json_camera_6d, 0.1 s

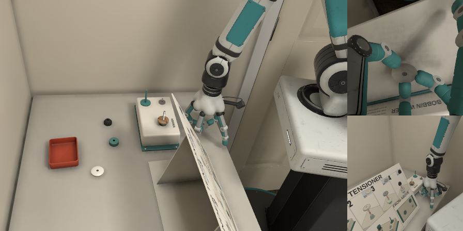R 98 36 1097, -12 74 66, -88 23 -42, 28, tips 0 -22 132, 89 -29 145, 13 17 132, -13 18 132, -90 -29 145. Base. Camera 1550, 12 -74 -66
{"arm": {"position": [0.098, 0.036, 1.097], "rotation": [0.466, 0.627, -0.624, -0.877, 0.234, -0.419], "gripper": 0.028, "thumb": [0.000, -0.022, 0.132], "index": [0.089, -0.029, 0.145], "middle": [0.013, 0.017, 0.132], "ring": [-0.013, 0.018, 0.132], "little": [-0.090, -0.029, 0.145]}, "base": [0.000, 0.000, 0.000]}

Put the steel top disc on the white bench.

{"arm": {"position": [0.096, 0.054, 1.113], "rotation": [0.467, 0.630, -0.621, -0.876, 0.233, -0.423], "gripper": 0.013, "thumb": [0.000, -0.014, 0.127], "index": [0.090, -0.028, 0.145], "middle": [0.009, 0.011, 0.127], "ring": [-0.009, 0.011, 0.127], "little": [-0.090, -0.029, 0.145]}, "base": [0.000, 0.000, 0.000]}
